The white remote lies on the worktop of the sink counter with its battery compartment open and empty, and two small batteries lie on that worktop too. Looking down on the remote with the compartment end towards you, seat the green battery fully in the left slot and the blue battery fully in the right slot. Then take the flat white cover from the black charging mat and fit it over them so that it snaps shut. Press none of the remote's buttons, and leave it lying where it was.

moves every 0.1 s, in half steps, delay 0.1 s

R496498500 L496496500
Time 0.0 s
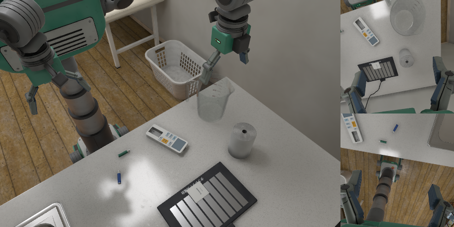C550 R425610355500600500416500445116e351516371 L529608374500600500584500555116e481525439

B503505501
B509516504
B516531508
B522542511
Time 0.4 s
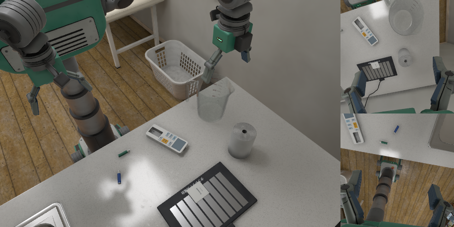C550 R429610355501600500417501444116e358516371 L533606375501600500583499556116e488525441

L523508513 B525546512
R519496513 B523543511
B517531508
B509515504
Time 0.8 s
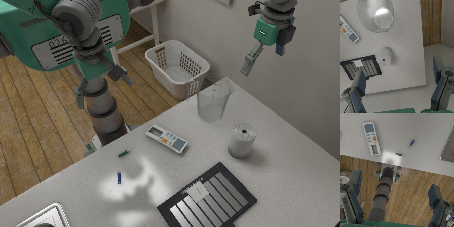C550 R458610361498600500419499442116e381516374 L561609384498600500581501559116e508525447

hold
hold
hold
hold
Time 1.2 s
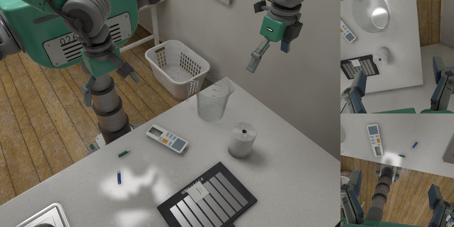C550 R453610359500600500419500442116e378516371 L557607382500600500581500559116e506525445

hold
hold
hold
hold
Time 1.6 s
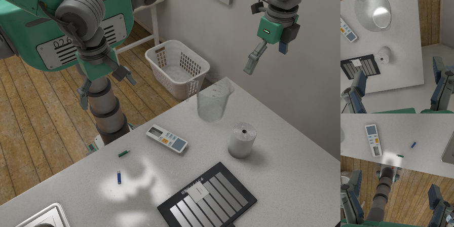C550 R455610360500600500419500442116e381516373 L559608383500600500581500559116e508525446

hold
hold
R492520496500484500460 L482506491500518496460 B500500500
R492544498500464500460 L471518485502540490460
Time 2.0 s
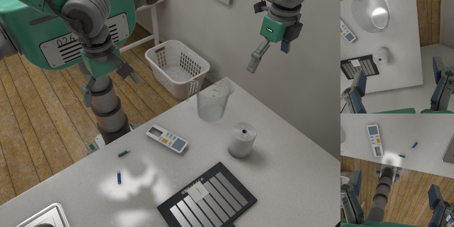C550 R456611360500600500421499439116e381516372 L559608383500600500583500555116e508525446

R496574502500442500460 L461534478499566484460
R498594502500426498500 L453544472497584480500
R496610502500416498460 L444552467493596480460
R494616502500410498460e545562430 L440554465489602480460
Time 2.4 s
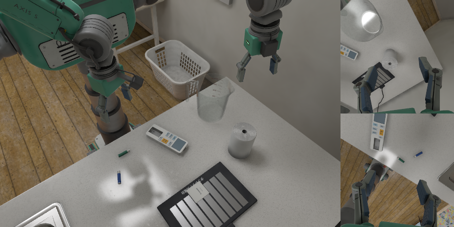C550 R456633360500600500467500406076e388524362 L548619376513599493599487494076e506524447

R494618504500408500460 L438556463483604483460
R496616504500408500460 L436554463479604485460
R498610504500412498460 L436556463477604489460
R496598502500422498469 L436556465478604493460
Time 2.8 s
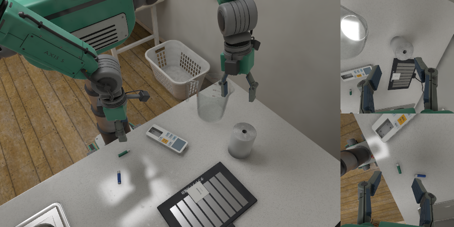C550 R455657361500600500531500405036e399538350 L536632369508595470567472431036e514526450

R496574502500440498500 L436556465476602499460
R498550502500458498500e521544475 L434558465476602503464
R498524502500480500500e509526484 L434558465476602509500
R498506500498494500500e504512492 L436556467478602511500
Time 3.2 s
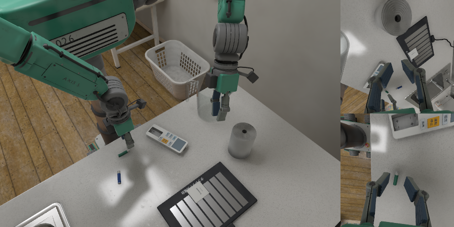C550 R455667361500600501554501416032e403547346 L523642362483590459514461409000e538546454

Re500504496 L440556469481600515500
R496496500 L438556469485598519500
L441554471489592523500
L443548475493584520500
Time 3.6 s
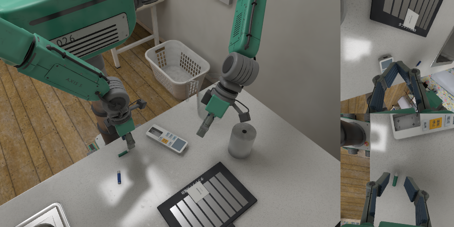C550 R455667361500600500554500416032e403547346 L512654355448581474459450424000e550579447

L453536482495566516500
L465522488497546512500
L482508495498524506500
hold
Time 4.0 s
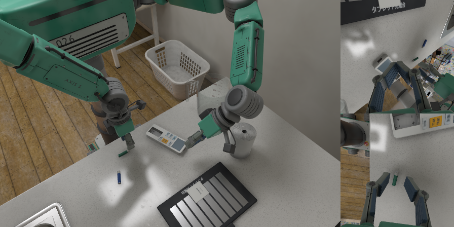C550 R455667361500600500554500416032e403547346 L505660352435576494440443444000e545592436

hold
hold
L498498502
hold
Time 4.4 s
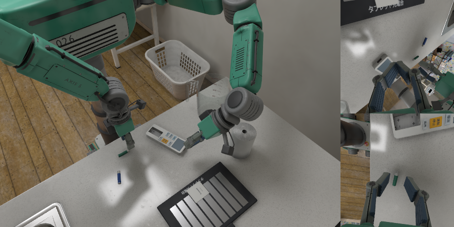C550 R455667361500600500554500416032e403547346 L505660352435576494440443444000e545592436

R496496500
L496496500
R494496500
hold
L496496502
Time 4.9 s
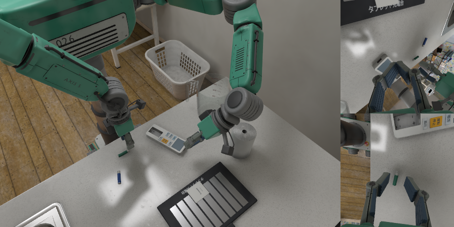C550 R455667361500600500554500416032e403546346 L505660352435576494440443444000e545592436

hold
R498506502
R500522502
R500536500
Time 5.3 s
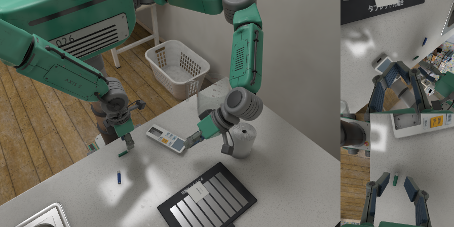C550 R455670361500600500554500416032e405548346 L505660352435576494440443444000e546591436

R500542500
R498538500
R496532500
R496520500
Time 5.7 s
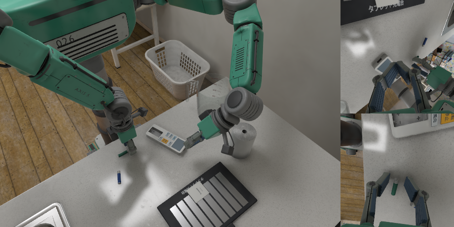C550 R455678361500600500554500416032e410552347 L505660352435576494440443444000e546591436

hold
hold
R498498502500498500490
R498498502500498500478
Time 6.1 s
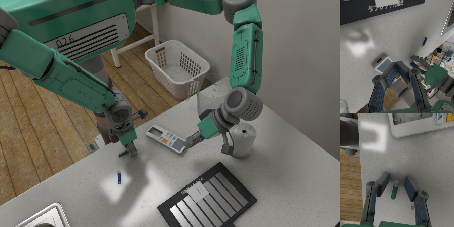C550 R455679361500600500554500416032e410553347 L505660352435576494440443444000e545591436

hold
hold
hold
hold
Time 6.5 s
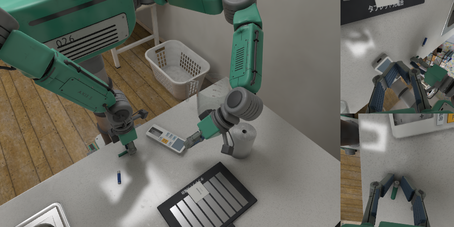C550 R455679361500600500554500416011e410553347 L505660352435576494440443444000e546591436

R496496500500500500497
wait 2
R498498500
hold
R498494500
R496474500
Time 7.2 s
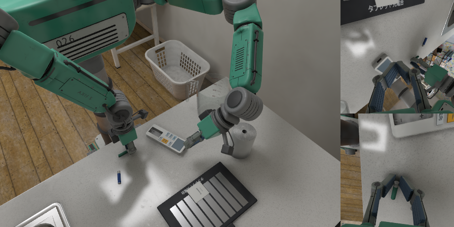C550 R455679361500600500554500416011e410553347 L505660352435576494440443444000e545591436

R498450504502494498500
R507440514506464494500
R515444525510432490500
R524462533515406487500
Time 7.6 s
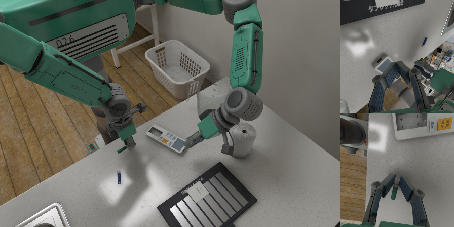C550 R457668363503600504573500432011e403550342 L505660352435576494440443444000e546591436

R528478537521392487500e462580420
R528490537524386491500e481604427
R528490537524386497500e504604452
R528488539524386501500e531596481
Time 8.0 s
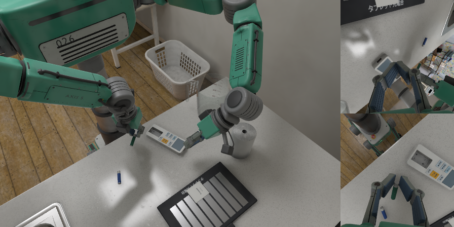C550 R462665370501598519600500494011e398567329 L505660352435576494440444444000e545591436

R526488541524386505500e554586505
R524490539522392509500e569572527
R524494537517402511500e578560544
R522508533510432510500
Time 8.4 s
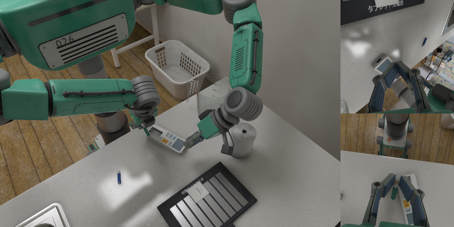C550 R469663378473593526570500572011e411581333 L505660352435576494440444444000e546591436

R517520527504462506500
R507516516
R500504504500496500500
R496498498
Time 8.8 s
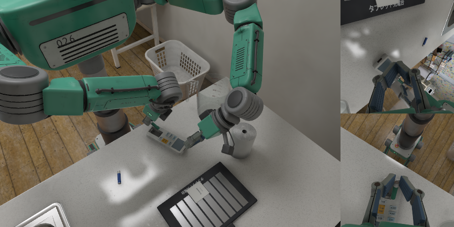C550 R472667382466591523556500583011e417585338 L505660352435576494440443444000e546591436

hold
hold
hold
R498510498
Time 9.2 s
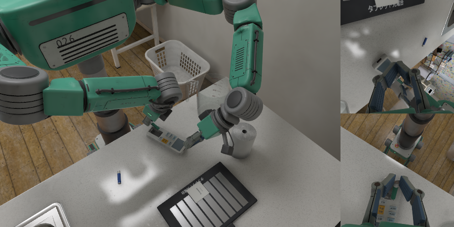C550 R472667382466591523556500583011e417585338 L505660352435576494440443444000e545591436

R500520498
R500524498
R500518498
R500514498
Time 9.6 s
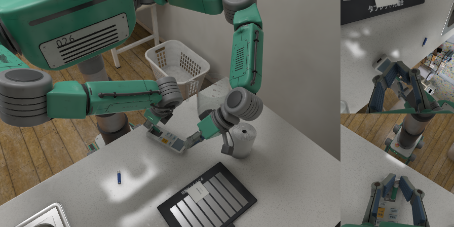C550 R472671381466591523557500582011e418588339 L505660352435576494440443444000e545591436

R500512498500500498506
hold
hold
hold
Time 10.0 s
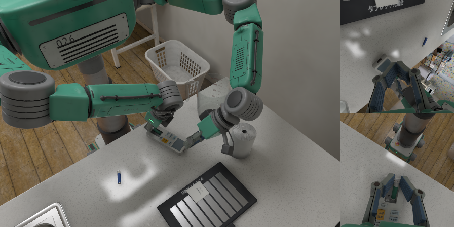C550 R473673381467591523557500582017e418589339 L505660352435576494440443444000e545591436

R498498502
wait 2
R496498500
hold
R496494500
R498480498
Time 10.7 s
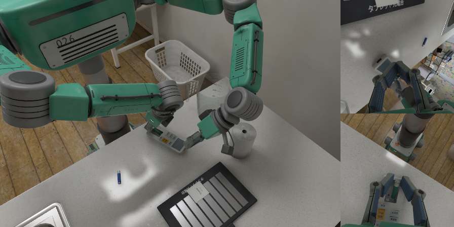C550 R473673381467591523557500582017e418589339 L505660352435576494440443444000e545591436

R502464498498504500483
R500464498490520500500
R496476500482538501500e496474500 L494498504
R492488500472558505500e498468506 L485508519
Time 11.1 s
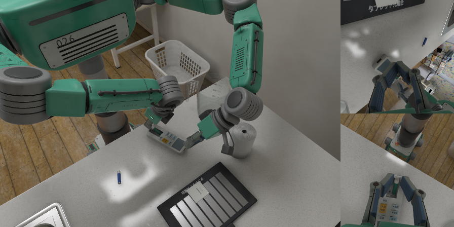C550 R473668380469592522564504577017e417583339 L505660352435576494440443444000e546591436

R490496500466570510500e507462518 L474520535
R488498503465578518500e515466527 L466534550
R488500505467582524500e521478531 L464544554
R488504503469584527500e523492529 L476548537
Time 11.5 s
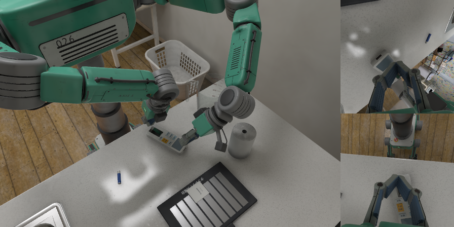C550 R472667381469594516591524533000e419576343 L500666360435576494440443444000e549593441

R488506503475584531500 L489542515
R486508503482580535500 L496534500
R486506503488574533500 L496522498
R490504504493558526500 L498516502
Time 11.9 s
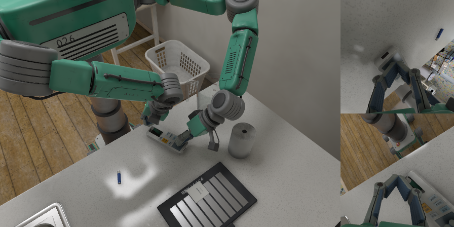C550 R470669381458588522585546474000e423577347 L498673362435575493440443444000e549596441

R494504500497542518500 L496518504
R496502500498522510500
R498500498500508504500
hold
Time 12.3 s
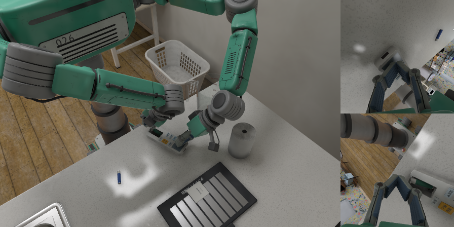C550 R469670382455584531569554452000e423579347 L498673362435575493440443444000e549596441

hold
hold
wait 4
R506498492
R511500485
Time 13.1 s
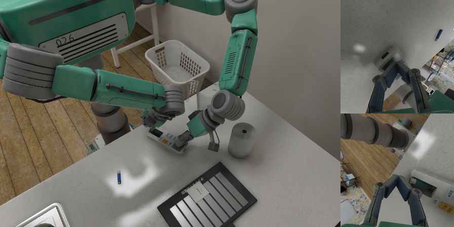C550 R469670381455584531569554453000e423579347 L498673362435575493440443444000e549596441

R511504487
R508506494
R506508496
R504508494
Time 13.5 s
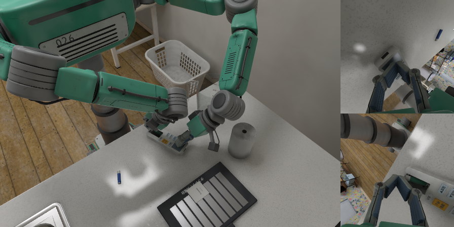C550 R471671380455584531569555453000e425582348 L498673362435575493440443444000e549596441

R504510494
R504514494
hold
hold
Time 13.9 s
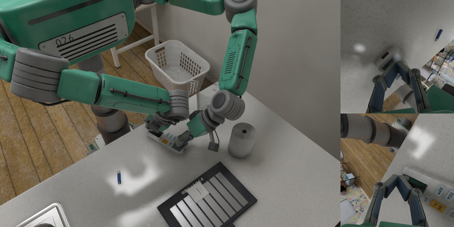C550 R472673379455583531569555453000e425583348 L498673362435576493440443444000e549596441

R504502494
hold
hold
hold
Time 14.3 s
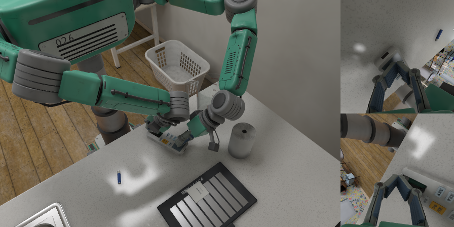C550 R472673379454583531569555453000e425584348 L498673362435576493440443445000e549596441

hold
R504502494
hold
hold
hold
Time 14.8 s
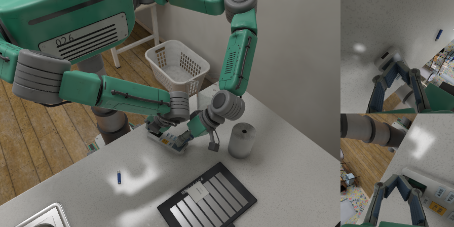C550 R472674379454583531569555453000e426584348 L498673362435576493440443445000e549596441

R500502498
hold
R492496502
R490492504
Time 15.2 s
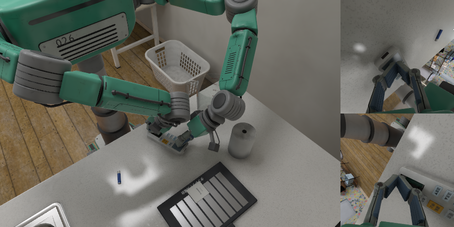C550 R473674379455584531569554453000e425584348 L498673362435575493440443444000e549596441

R492488502
R498488498496500500500
R508492492480498499500
R515496487460498498500e522480539
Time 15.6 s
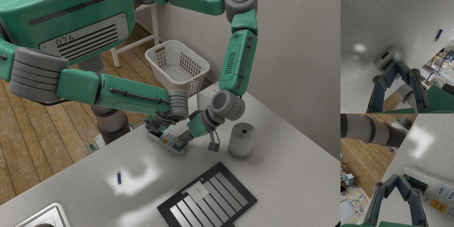C550 R472672379455585529569553451000e426580350 L498673362435575493440443444000e549596441

R514500489450496498500e524488541
R506504494452494498500e520498533
R502508496468496497500e515510519
R502512498e506520504
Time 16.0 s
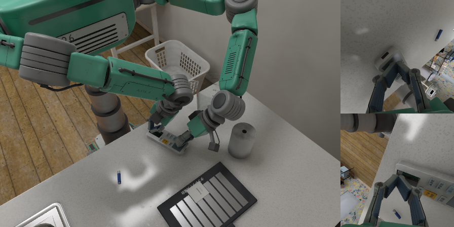C550 R474673377456590499572534439000e430579356 L498673362435575493440443444000e549596441

R502514498e502528494
R500512498e504528494
R500510498
hold
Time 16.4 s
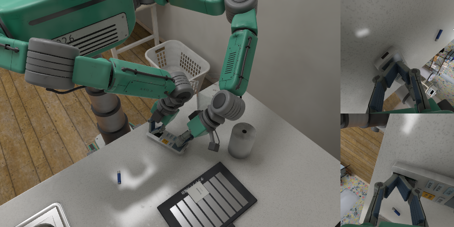C550 R475675377456590496572532438000e430582355 L498673362435576493440443444000e549596441

hold
R498488498
R494470492502496498500
R479458469504480490500
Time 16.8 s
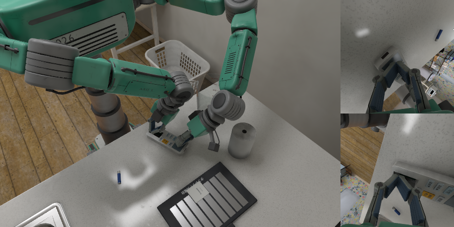C550 R474671376457590496574532440000e429580355 L498673362435575493440443444000e549596441

R459460446505464482532e443442445
R442474423507450476500e418444422
R434490415511442471500e402456412
R430496409515438471500e386466409
